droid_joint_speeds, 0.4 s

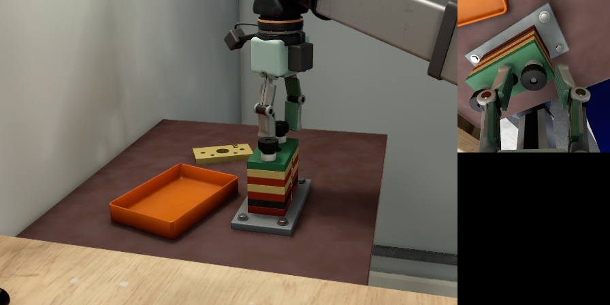R joints 35 102 160 160 0 -102 171, 674 -440 115, 0 0 -100, -45 -90 0, 48. Torso joints 513. Base. Camera 490 371 399, 29 -89 -36, -95 -30 -3

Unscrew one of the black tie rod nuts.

[0.00, 0.00, 0.000, 0.000, 0.00, 0.00, 0.00, 0.86, 0.000, 0.000, 0.000, 0.000]
